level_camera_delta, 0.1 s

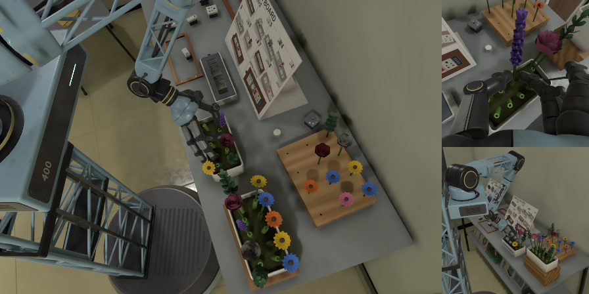R -157 947 508, 68 67 -30, -34 -9 -94, 10, tips 0 -18 175, 30 103 172, 0 15 178, -30 103 172. Camera 1094, -14 90 42, 99 16 0

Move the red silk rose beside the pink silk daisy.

R500500500500500500502t500499500i500514491m500501500r500518488
